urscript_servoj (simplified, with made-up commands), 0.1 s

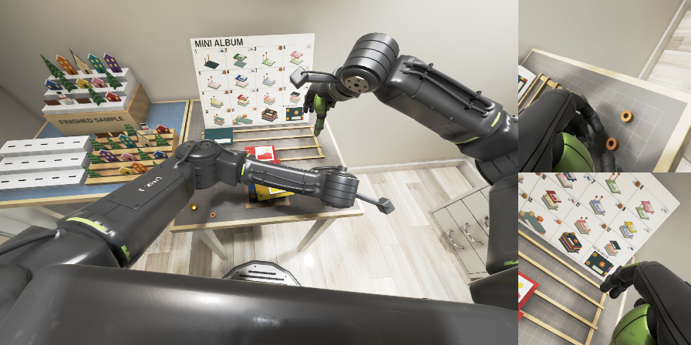R joints 79 37 -69 111 55 -88 58, 509 -107 194, -1 0 -100, 99 17 -1, 74, tips 15 2 124, 24 92 125, 7 92 125, -10 40 66, -21 39 59. L joints 65 -8 -93 92 28 -86 82, 379 -186 16, 0 0 -100, -94 34 0, 13, tips 17 -27 106, 17 -67 107, 6 -43 74, -10 -40 66, -22 -39 60. Torso joints 390. Base. Head 5 57. Camera 93 4 546, 55 5 -84, 9 -100 0
right: servoj([1.3871, 0.6511, -1.1976, 1.9366, 0.9680, -1.5381, 1.0055])
right: rq_move(58)
right: set_thumb([0.015, 0.002, 0.124])
right: set_index([0.024, 0.092, 0.125])
right: set_middle([0.007, 0.092, 0.125])
right: set_ring([-0.010, 0.040, 0.066])
right: set_little([-0.021, 0.039, 0.059])
left: servoj([1.1269, -0.1391, -1.6287, 1.6096, 0.4950, -1.4955, 1.4298])
left: rq_move(220)
left: set_thumb([0.017, -0.027, 0.106])
left: set_index([0.017, -0.067, 0.107])
left: set_middle([0.006, -0.043, 0.074])
left: set_ring([-0.010, -0.040, 0.066])
left: set_little([-0.022, -0.039, 0.060])
set_torso([0.390])
set_base([0.000, 0.000, 0.0000])
set_head([0.0861, 0.9873])

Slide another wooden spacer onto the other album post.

right: servoj([1.3905, 0.6456, -1.2022, 1.9359, 0.9627, -1.5494, 1.0139])
right: set_thumb([0.015, 0.003, 0.124])
right: set_index([0.023, 0.092, 0.125])
right: set_little([-0.022, 0.039, 0.059])
left: servoj([1.0714, -0.1406, -1.6149, 1.5738, 0.4429, -1.4777, 1.3947])
left: set_middle([0.006, -0.044, 0.074])
left: set_little([-0.021, -0.039, 0.060])
set_base([0.000, 0.000, 0.0003])
